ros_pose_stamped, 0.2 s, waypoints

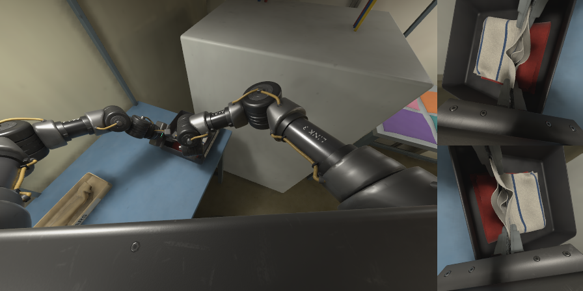R 515 92 52, 53 7 -85, 80 -37 47, 5. L 566 205 50, 29 -43 -85, -81 36 -46, 4. Base. Head -3 57. Camera 120 -3 671, 54 -3 -84, -5 -100 0
right_pose: {position: {x: 0.5151, y: 0.0915, z: 0.0515}, orientation: {x: 0.789, y: 0.549, z: 0.247, w: 0.126}}
right_gripper: {position: 0.0047}
left_pose: {position: {x: 0.5665, y: 0.2048, z: 0.0503}, orientation: {x: -0.495, y: 0.826, z: -0.271, w: 0.014}}
left_gripper: {position: 0.0041}
base: {forward: 0.0000, left: 0.0000, turn_left: 0.000}
head: {pan: -0.051, tilt: 1.001}

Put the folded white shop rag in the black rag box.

right_pose: {position: {x: 0.5151, y: 0.0915, z: 0.0511}, orientation: {x: 0.789, y: 0.548, z: 0.248, w: 0.126}}
right_gripper: {position: 0.0016}
left_pose: {position: {x: 0.5658, y: 0.2051, z: 0.0486}, orientation: {x: -0.494, y: 0.825, z: -0.276, w: 0.015}}
left_gripper: {position: 0.0025}
